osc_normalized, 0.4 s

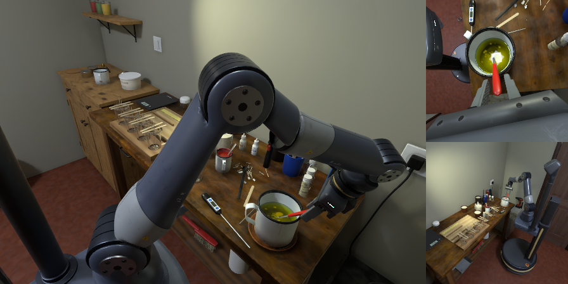R 458 -216 141, -5 37 -93, 99 13 0, 34. Base. Camera -37 -328 618, 61 58 -54, 71 -71 4

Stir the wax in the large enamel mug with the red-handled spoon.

[0.000, 0.000, 0.000, 0.000, 0.000, 0.000, 0.88, 0.000, 0.000, 0.000]
